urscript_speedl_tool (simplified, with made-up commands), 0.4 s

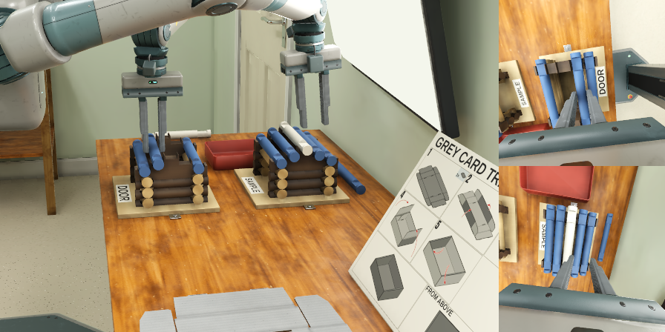R 158 448 1605, 11 99 2, 97 -11 22, 40. L -204 499 1550, 0 100 0, -98 0 -22, 24. Base. Camera 620, 1 33 94, 100 -2 0

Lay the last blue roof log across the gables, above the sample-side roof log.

right: speedl(in_tool([0.083, 0.146, 0.150, -0.29, -0.01, 0.00]), a=5)
right: rq_move(176)
left: speedl(in_tool([0.000, -0.001, -0.011, 0.00, 0.00, 0.00]), a=5)
left: rq_move(180)
set_base([0.000, 0.000, 0.000])
